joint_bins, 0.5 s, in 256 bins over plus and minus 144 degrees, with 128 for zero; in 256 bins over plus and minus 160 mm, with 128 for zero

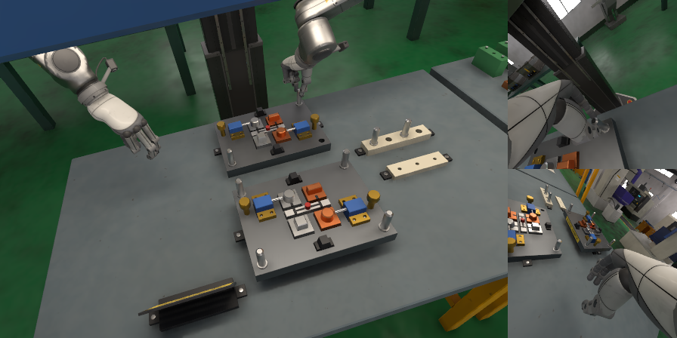R joints 64 89 -114 122 -3 -12 80, 473 -336 155, 0 0 -100, 77 63 0, 40, tips 14 23 134, 26 79 135, 7 79 135, -11 43 71. L joints 72 45 -107 129 98 -53 -82, 304 127 86, -1 0 -100, 98 22 -1, 6, tips 16 -34 134, 17 -65 135, 7 -49 68, -11 -47 60. Torso joints 870. Base. Camera 1077 -161 643, -67 9 -74, 26 96 -11

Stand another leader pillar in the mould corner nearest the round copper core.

128 128 128 128 128 128 128 98 128 128 128 128 128 128 128 128 128 128 128 128 130 134 131 127 136 124 120 51 126 136 128 127 118 128 128 129 136 128 130 136 128 128 128 128
